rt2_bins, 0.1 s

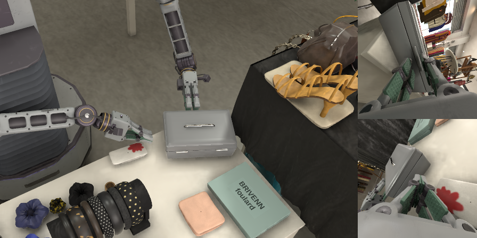R 485 368 52, 47 76 -45, 7 -54 -84, 0. L 452 581 58, 88 -46 -7, 7 -3 100, 26. Camera 1185 -17 1096, -52 38 -76, 54 84 6

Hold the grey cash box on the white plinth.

0 128 128 128 128 128 128 255 128 128 128 128 128 128 196
